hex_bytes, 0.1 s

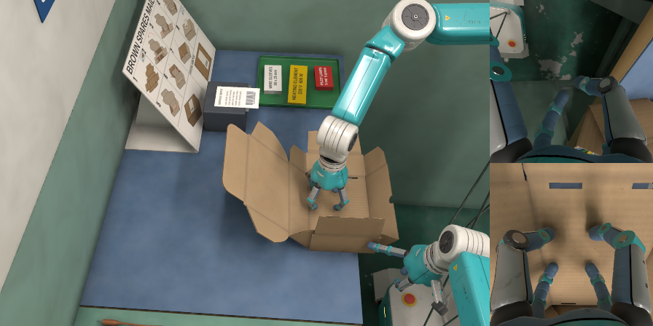R 190 1026 748, 0 100 0, 67 0 -74, 57, tips 0 -35 123, 36 0 123, 0 36 123, -34 0 123. L 334 1026 540, -27 94 22, -63 0 -77, 15, tips 0 15 123, 96 0 109, 0 -14 123, -91 0 113. Base. Camera 1821, 0 77 64, 100 0 0

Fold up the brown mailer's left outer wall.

80080080080080080089F8008008007F28008018007F28018008008007D47CA80C800800800E13800800800800800800800800800800800800800800800
